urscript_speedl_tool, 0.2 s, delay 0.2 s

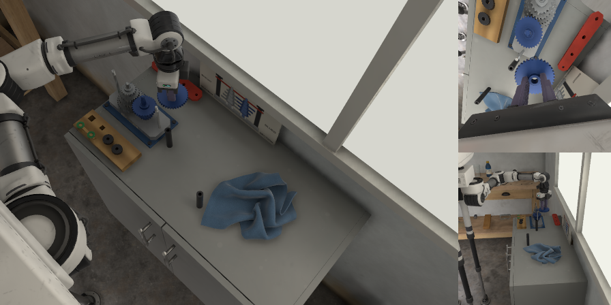R -82 905 611, 1 100 0, 5 0 100, 23. Base. Camera 1081, 7 90 44, 100 -7 0

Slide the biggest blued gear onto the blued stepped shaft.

speedl(in_tool([0.064, -0.007, -0.043, 0.00, 0.00, 0.73]), a=5)
rq_move(255)
set_base([0.000, 0.000, 0.00])
